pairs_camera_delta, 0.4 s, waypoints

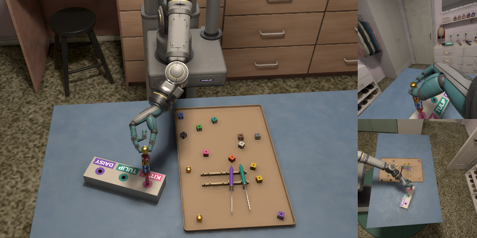R -87 75 1078, 12 98 -16, -99 10 -10, 4, tips 14 28 104, 13 52 105, 6 37 55. Base. Camera 1852, 0 -70 -71

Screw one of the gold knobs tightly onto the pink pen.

position x=+0 y=+1 z=+1 rotation rx=-0.8 ry=+0.0 rz=+0.0 grip=-4 thumb thumb_x=+0 thumb_y=+4 thumb_z=-1 index index_x=+1 index_y=-4 index_z=-1 middle middle_x=+0 middle_y=+0 middle_z=+1 | base forward=+0 left=+0 turn_left=+0.0
